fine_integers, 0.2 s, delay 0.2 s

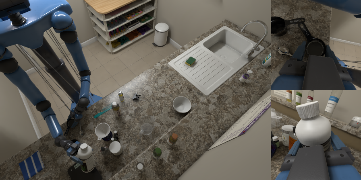R 777 -129 167, 89 45 2, 39 -79 48, 89. L 432 -133 45, 3 -76 -64, -100 -4 0, 67. Base. Camera 1105 78 1215, -43 28 -86, 60 80 -4
77677,-12934,16673,19352,10098,22288,8856,43235,-13347,4453,17399,-16742,8097,6721,0,0,0

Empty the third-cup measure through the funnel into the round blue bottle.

77589,-12907,16854,19274,10110,22306,8312,44689,-11181,9657,17561,-16629,8167,6563,0,4,1
